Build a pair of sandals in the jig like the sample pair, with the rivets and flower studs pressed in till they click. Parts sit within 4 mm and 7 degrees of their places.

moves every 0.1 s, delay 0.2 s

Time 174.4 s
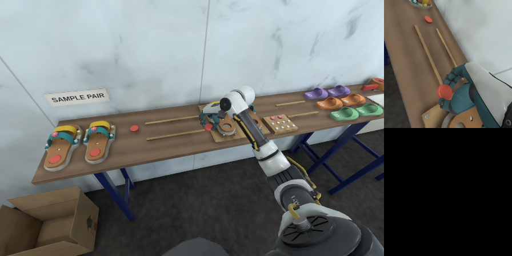C545 R530629385500600500424500565030t515523624i523568625m506568625r490543556l478541551e581603300 E470540

R536500511500510500500
R520507505500506500500
R508508501
R501504500
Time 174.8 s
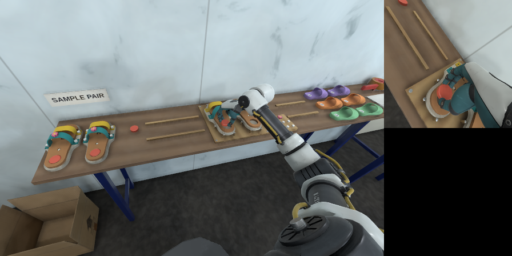C545 R548629391499600500436500577030t515523624i524568625m506568625r490543556l478541551e590595299 E470540

R500500499
hold
hold
R500499499501499499500t500511498m500495499
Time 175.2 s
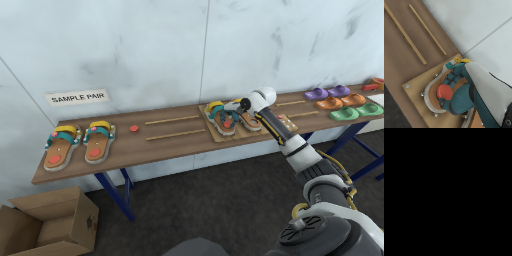C545 R549631391499600500437500577030t515523624i524568625m506568625r490543556l478541551e590596298 E470540

R500501500t500509499i499495499
R500502500501500499500t501508499i499496499m500496499
R500501500t501508499
R500502499t501508499r500500501l500500501
